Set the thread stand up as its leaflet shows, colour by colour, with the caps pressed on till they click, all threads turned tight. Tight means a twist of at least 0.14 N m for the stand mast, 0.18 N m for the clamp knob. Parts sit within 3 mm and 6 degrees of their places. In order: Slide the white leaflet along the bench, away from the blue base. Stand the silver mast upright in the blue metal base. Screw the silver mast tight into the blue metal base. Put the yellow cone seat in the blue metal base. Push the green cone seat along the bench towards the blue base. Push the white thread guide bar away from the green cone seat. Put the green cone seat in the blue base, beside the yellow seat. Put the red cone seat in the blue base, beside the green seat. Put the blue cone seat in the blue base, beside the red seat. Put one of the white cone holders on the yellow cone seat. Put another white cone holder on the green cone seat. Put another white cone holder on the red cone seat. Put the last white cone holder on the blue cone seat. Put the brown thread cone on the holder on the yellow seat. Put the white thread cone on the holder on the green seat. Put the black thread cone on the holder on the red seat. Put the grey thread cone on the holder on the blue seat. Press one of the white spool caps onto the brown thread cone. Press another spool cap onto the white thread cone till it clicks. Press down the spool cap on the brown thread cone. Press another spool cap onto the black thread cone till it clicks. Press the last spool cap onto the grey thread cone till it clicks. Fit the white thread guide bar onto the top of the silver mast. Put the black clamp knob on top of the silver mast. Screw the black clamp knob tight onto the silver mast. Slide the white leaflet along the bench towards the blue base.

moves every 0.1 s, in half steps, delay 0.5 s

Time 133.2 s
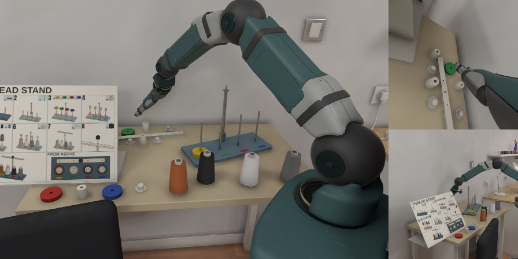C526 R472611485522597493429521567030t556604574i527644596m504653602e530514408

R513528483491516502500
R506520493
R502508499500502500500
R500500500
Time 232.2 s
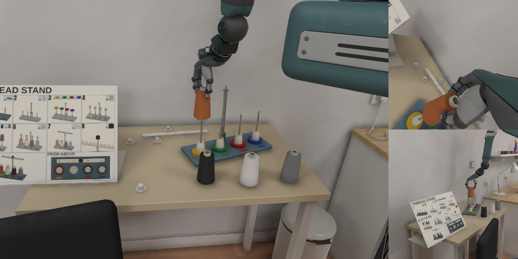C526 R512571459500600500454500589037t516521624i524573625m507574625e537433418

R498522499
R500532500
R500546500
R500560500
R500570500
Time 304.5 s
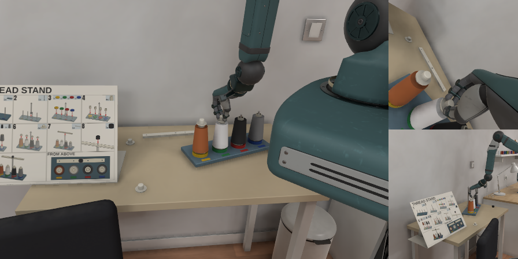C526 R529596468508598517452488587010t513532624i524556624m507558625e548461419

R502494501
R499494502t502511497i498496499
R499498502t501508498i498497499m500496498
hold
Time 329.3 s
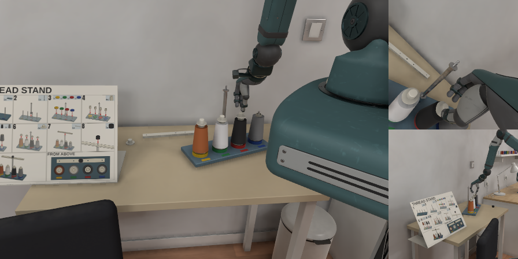C526 R545584474499600502484498599026t515526624i524567625m506567625e560448412

R389548480504470499500
R388548490504472499500
R387548496504474499500
R388548505504474499500
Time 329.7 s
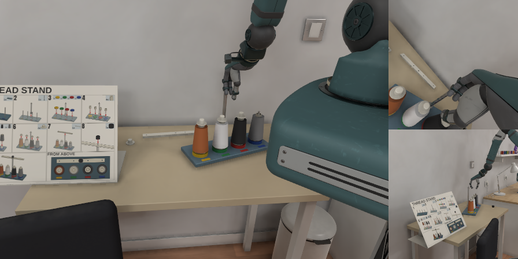C526 R531576466500600504468496595030t515525624i524569625m506570625e553444406

R389548509506476500500
R389548515506480500500
R391546522504482501500
R392544527504484501500
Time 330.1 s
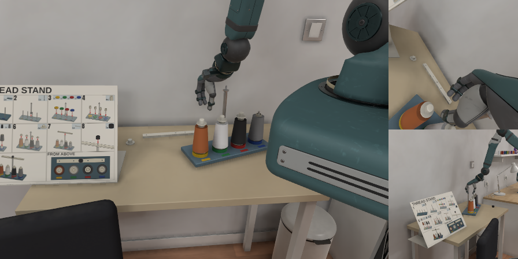C526 R509585463501600507449495586030t515525624i524569625m506570625e540453409

R393542531504484499500
R394542535504486499500
R395540538504488501500
R396540540504490501500
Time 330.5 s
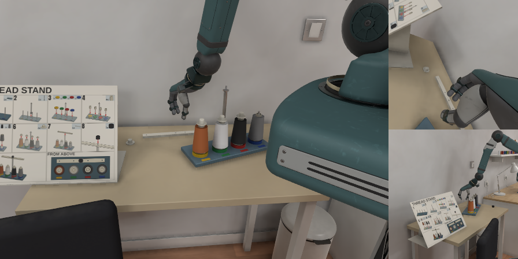C526 R487595466500599510436492576030t515525624i524569625m506570625e528466412

R402540544504490501500
R418546538504492501500
R439550530
R463548518501498502500
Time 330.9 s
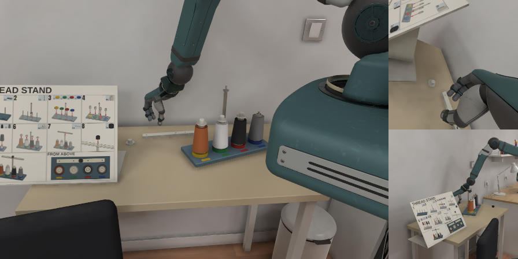C526 R466604473500599512428492569030t515525624i524569625m506570625e518481413

R482538511
R494522505
hold
hold
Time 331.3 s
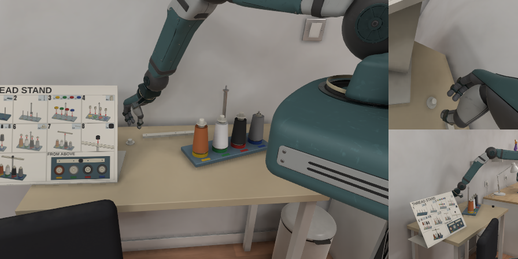C526 R447613481499599514424491564030t515525624i524569625m506570625e513501414

hold
hold
R501516502
R501530502
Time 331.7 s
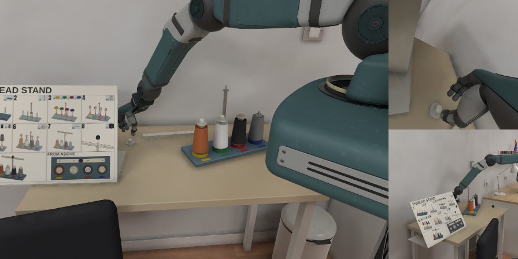C526 R443619483499599514423490563030t515525624i524569625m506570625e512508414

R502540501
R500536500t500504500i500496500m500495500
R500530500
R500522500t500504500i500496500m500495500
R500512500t500503500i500496500m500495500
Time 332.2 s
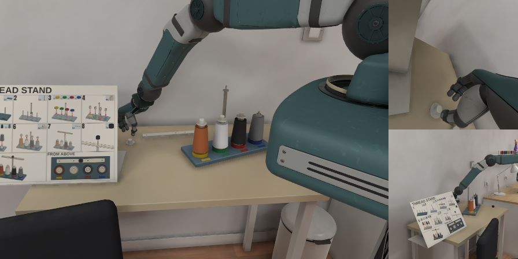C526 R444621483499599514424490564030t515525624i524569625m506570625e512511414

Rt500503500i500496500m500495500
Rt500503500i500496500m500495500
Rt500503500i500496500m500495500
Rt500503500i500496500m500495500
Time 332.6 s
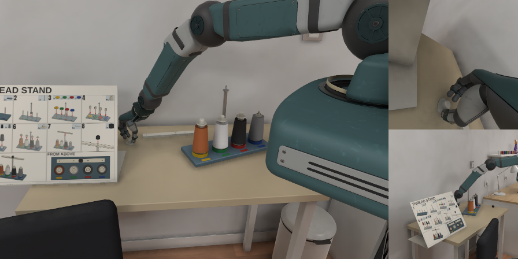C526 R444628483499599514424490564023t515528624i524566625m506565625e513518414

Rt500501500i500495500m500497500
Rt500499500i500495500m500500499
Rt500501500i500498500m500498499
R502498501t500507498i499499499m500496498
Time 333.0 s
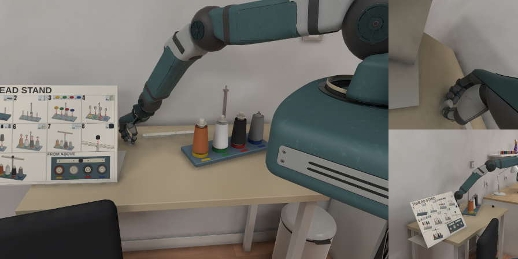C526 R444629483498599515424489564014t515531624i524561625m506560625e513519413

R503480503t501512497i499498498m500494498
R510460507500502500500t501510498i499498499m500496499
R531438522500506500500t501509498i499497499m500495498
R556432535500510500500t500508498i499496499
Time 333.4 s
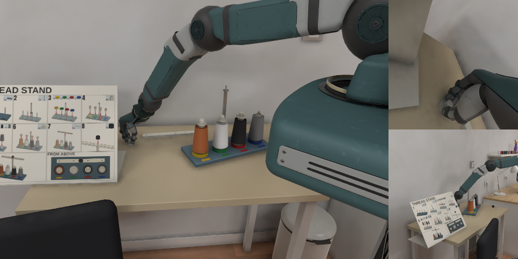C526 R444629483498599515424489564012t515530624i524557626m506558625e513519413

R576430545500514500500
R587436544500514500500t500509497
R594440540500516500500t500510497i499495498m500494497
R597442537499516498500t500511496
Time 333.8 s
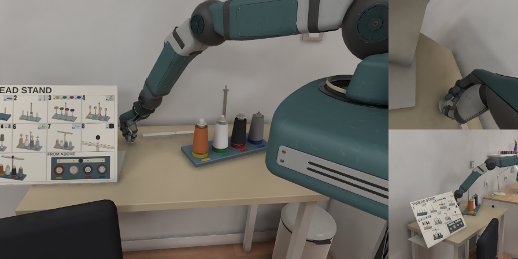C526 R445624484499599515424489564009t516533624i524558625m506557626e513510415

R601442532499516498500t500512496i499494498m499493497
R603440526500516500500i499495498
R605442520500516500500
R606444517498516499500
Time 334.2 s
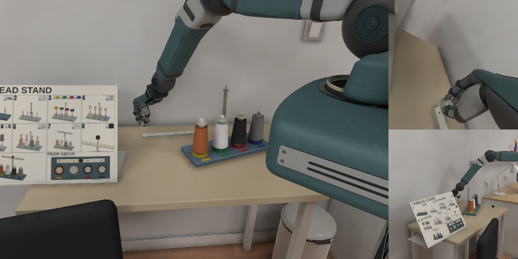C526 R461610492499599515431489571009t516533624i524557625m506557625e521494420

R607444511499516498500
R607444504498516499500
R609446499500516500500
R607446496500518500500
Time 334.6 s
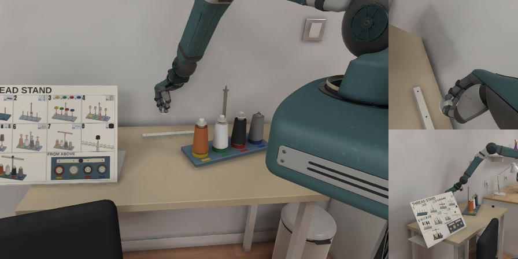C526 R481598498501599515439489579008t516533624i524557625m506556625e531479422

R609448492498518499500
R610452489498518499500
R613462483501518498500
R615474478501518498500
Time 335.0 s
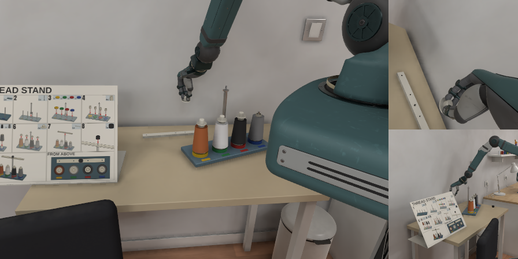C526 R502587499503599514449489585008t516533624i524557625m506556625e542465420

R616498476498520499500
R614520473498520499500
R612534468498520499500
R608538467500520500500
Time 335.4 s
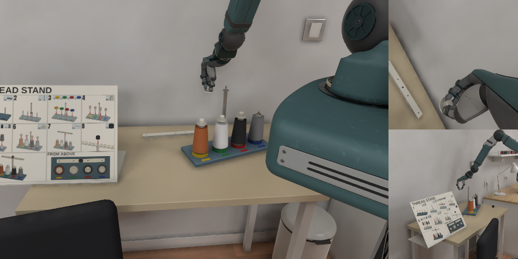C526 R524576497505599514460489591008t516533624i524557625m506556625e553454416

R592544471500518500500
R574548476501514498500
R546546484501508498500
R525538493
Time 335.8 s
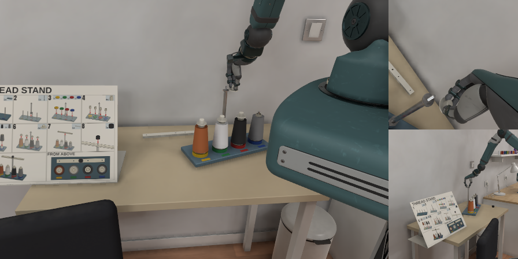C526 R547577491507599513473490596008t516533624i524557625m506556625e562451415

R511522497500502500500
hold
hold
hold
